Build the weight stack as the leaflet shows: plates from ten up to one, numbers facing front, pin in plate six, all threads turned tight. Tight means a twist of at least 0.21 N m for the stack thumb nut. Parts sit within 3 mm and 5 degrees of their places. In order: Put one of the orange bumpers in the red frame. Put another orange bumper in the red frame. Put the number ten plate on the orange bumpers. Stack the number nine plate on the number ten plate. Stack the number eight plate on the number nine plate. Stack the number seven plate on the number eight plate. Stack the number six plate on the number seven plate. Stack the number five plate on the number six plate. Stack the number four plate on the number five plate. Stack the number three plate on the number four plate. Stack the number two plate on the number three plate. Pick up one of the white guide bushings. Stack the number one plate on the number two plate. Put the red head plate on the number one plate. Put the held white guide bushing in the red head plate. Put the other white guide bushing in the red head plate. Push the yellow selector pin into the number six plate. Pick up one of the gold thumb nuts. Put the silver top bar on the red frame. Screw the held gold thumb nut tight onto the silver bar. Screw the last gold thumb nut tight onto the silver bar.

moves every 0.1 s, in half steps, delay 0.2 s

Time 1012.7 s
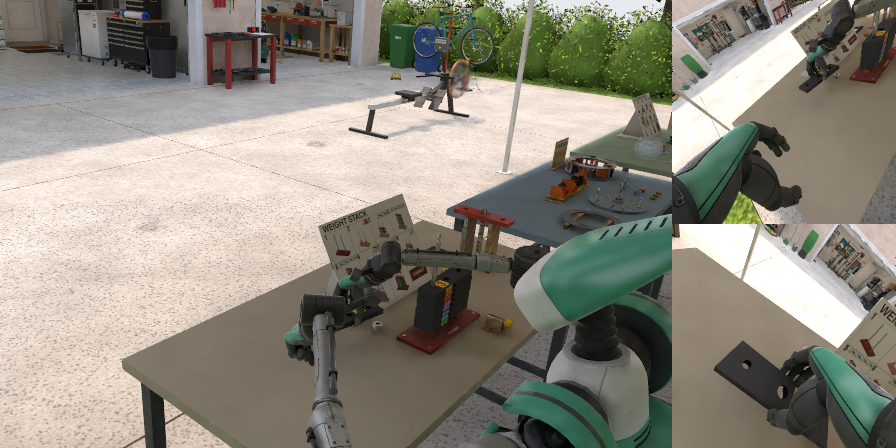C521 R516700598497600498429499571050t515514625i522579625m505578626r488577622l472574609e621651571 L501673495522597509541499409048t515487624i524424625m506424625r490460566l479461560e510642386

R534446526500512500500e524476506 L582582556505530484500
R542434531500514500500e526472506 L577576552505526486500i500497500e480520559
R551420542502516500500e532468506 L563562541503522488500m500499500e486516553
R561408546502518498500e536468503 L544544529503516492500
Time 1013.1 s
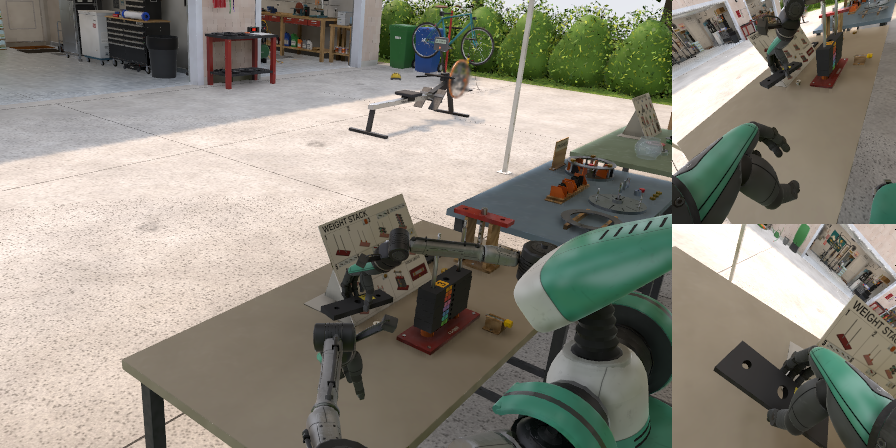C521 R522692603497600498435500576050t514513625i522579625m505578626r488577622l472574609e625648573 L519691507534594506520499402045t515482624i524423625m506422625r490460566l479461560e505647396

R567400551500522498500t503539489i499478496e534466500 L525524516502510494500
R569400551500522500500e530464500 L512510505
R567402551500522500500
R566400553500522500500
